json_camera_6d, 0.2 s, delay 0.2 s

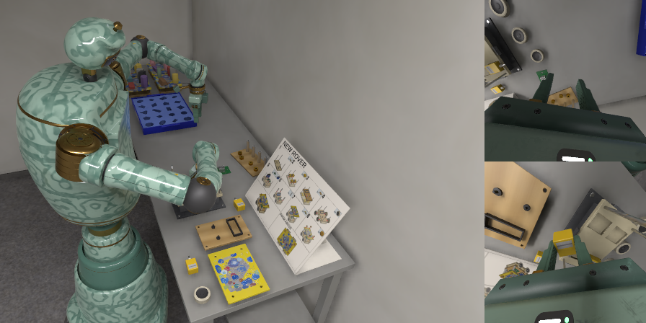R -137 123 1328, -8 72 69, -92 -32 24, 33. L -196 -196 1563, -5 80 59, 13 -58 80, 45. Base. Camera 1008, 6 -80 -59
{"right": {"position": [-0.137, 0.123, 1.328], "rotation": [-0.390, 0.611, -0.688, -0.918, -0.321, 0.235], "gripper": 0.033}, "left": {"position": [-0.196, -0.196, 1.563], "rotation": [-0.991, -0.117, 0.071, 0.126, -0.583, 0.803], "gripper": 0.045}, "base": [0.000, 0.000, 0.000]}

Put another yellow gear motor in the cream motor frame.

{"right": {"position": [-0.212, 0.071, 1.379], "rotation": [0.215, 0.760, -0.614, -0.967, 0.079, -0.241], "gripper": 0.020}, "left": {"position": [-0.196, -0.196, 1.563], "rotation": [-0.991, -0.116, 0.071, 0.126, -0.583, 0.803], "gripper": 0.045}, "base": [0.000, 0.000, 0.000]}
